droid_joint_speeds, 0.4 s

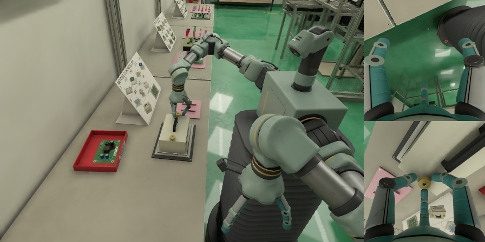R joints 109 54 -117 113 -111 90 -155, 449 -292 108, 0 0 -100, 100 6 0, 38, tips 0 -27 146, 23 13 146, -24 14 146. L joints 148 77 -112 122 -119 147 -101, 299 396 311, 0 0 -100, 0 -100 0, 142, tips 0 82 147, 71 -41 147, -71 -41 147. Torso joints 359. Base. Camera 492 703 823, -5 -79 -61, -100 5 1

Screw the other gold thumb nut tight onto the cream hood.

[0.00, 0.00, 0.00, 0.00, 0.00, 0.00, -0.02, 0.75, 0.000, 0.004, 0.001, -0.005, -0.004, 0.002, 0.010, -0.005, 0.000, 0.00, 0.00, 0.00, 0.00, 0.00, 0.00, 0.00, 0.00, 0.000, 0.000, 0.000, 0.000, 0.000, 0.000, 0.000, 0.000, 0.000, 0.000, 0.000, 0.000, 0.000]
